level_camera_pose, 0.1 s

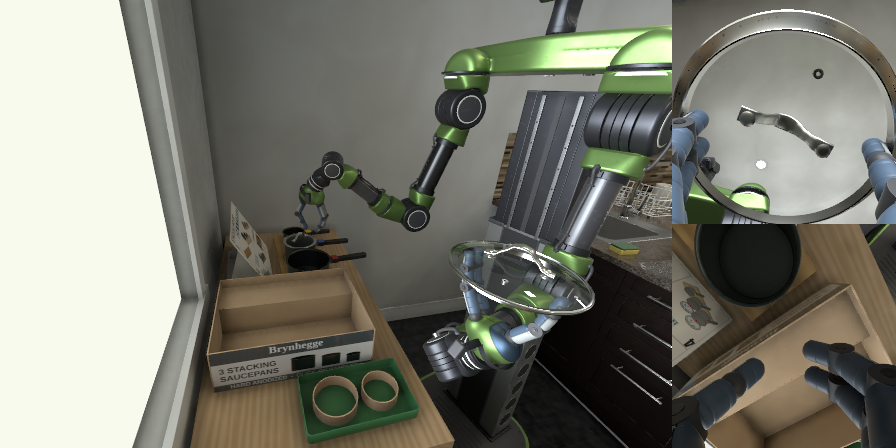R -73 449 1001, 0 100 1, 97 1 -26, 30, tips 0 -24 145, 12 23 147, -12 23 147. L 268 253 387, 0 -100 -1, 47 0 -88, 122, tips 0 72 147, 12 -67 149, -12 -68 149. Base. Camera 768, 1 40 92, 100 -3 0
R482612500500600501597501474030t500500500i500500500m500500500 L567563347500400499547500412122t500500500i500500500m500500500 B500500500

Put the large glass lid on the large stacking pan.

R485605484500600500599500483030 L567563347500400500547500412126t500527484i500477489m500477489
